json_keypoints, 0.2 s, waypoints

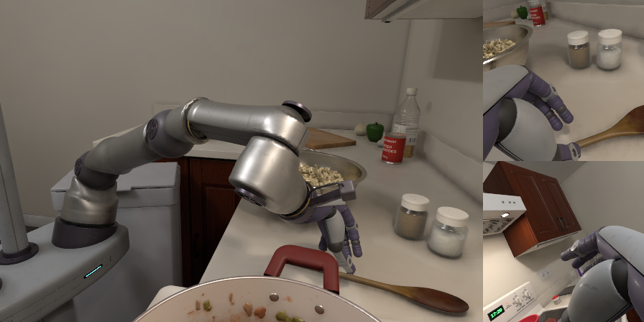R 301 -215 313, 97 13 -21, 22 -86 46, 106, tips 16 -12 136, 28 115 137, 5 116 138, -18 116 134. L 711 159 33, 44 12 -89, 6 -99 -10, 26, tips 16 -31 136, 24 -73 138, 5 -73 138, -11 -30 88. Camera 763 -342 342, -45 85 -29, 88 47 2
{"right": {"points": [184.5, -230.5, 338.3, 287.2, -160.8, 284.1, 314.4, -268.8, 342.1], "thumb": [16.4, -12.2, 135.7], "index": [28.4, 114.7, 137.3], "middle": [5.5, 115.7, 137.9], "ring": [-17.6, 115.8, 133.9]}, "left": {"points": [658.1, 144.5, 139.8, 712.5, 136.2, 30.7, 709.6, 181.6, 35.4], "thumb": [16.4, -30.5, 136.4], "index": [24.4, -72.7, 137.7], "middle": [5.5, -72.7, 137.9], "ring": [-10.9, -30.4, 88.3]}}

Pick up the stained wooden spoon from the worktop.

{"right": {"points": [184.6, -230.5, 338.3, 287.2, -160.8, 284.0, 314.4, -268.9, 342.1]}, "left": {"points": [658.1, 144.5, 136.8, 712.5, 136.0, 27.7, 709.6, 181.8, 32.4], "thumb": [16.5, -30.2, 136.4], "index": [24.2, -72.9, 137.7], "middle": [5.5, -72.8, 137.7], "ring": [-10.9, -30.6, 88.6]}}
